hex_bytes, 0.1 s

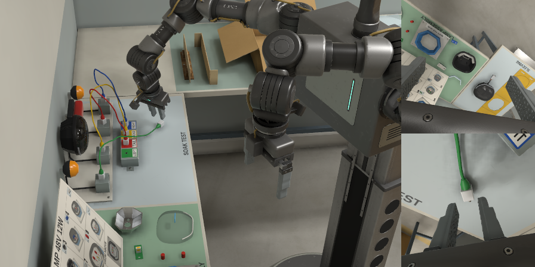R -144 1335 1805, 14 96 24, -87 0 50, 28. L 143 859 951, 0 100 0, 48 0 -87, 110. Base. Camera 1397, 1 62 79, 100 -1 0

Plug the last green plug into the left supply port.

8127FE83A800800800BF8800800800800800800000800800800
